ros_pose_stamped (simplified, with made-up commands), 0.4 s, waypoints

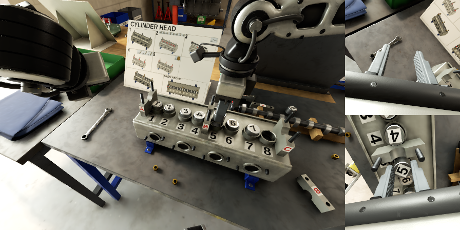R 362 -179 168, 0 0 -100, 87 -50 0, 30. L 442 143 239, 74 20 -65, 26 -97 0, 45. Base. Head -9 46. Camera 119 -13 433, 68 -11 -72, -16 -99 0
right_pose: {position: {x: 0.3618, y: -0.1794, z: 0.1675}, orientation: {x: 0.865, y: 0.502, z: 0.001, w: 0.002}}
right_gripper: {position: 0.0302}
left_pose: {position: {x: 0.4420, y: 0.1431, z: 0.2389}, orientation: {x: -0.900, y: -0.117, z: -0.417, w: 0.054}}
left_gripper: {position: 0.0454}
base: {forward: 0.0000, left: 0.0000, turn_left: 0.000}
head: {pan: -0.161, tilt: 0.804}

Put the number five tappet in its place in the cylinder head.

right_pose: {position: {x: 0.3622, y: -0.1783, z: 0.1625}, orientation: {x: 0.865, y: 0.501, z: 0.001, w: 0.002}}
right_gripper: {position: 0.0207}
left_pose: {position: {x: 0.4422, y: 0.1431, z: 0.2386}, orientation: {x: -0.900, y: -0.117, z: -0.417, w: 0.054}}
base: {forward: -0.0002, left: 0.0000, turn_left: 0.000}
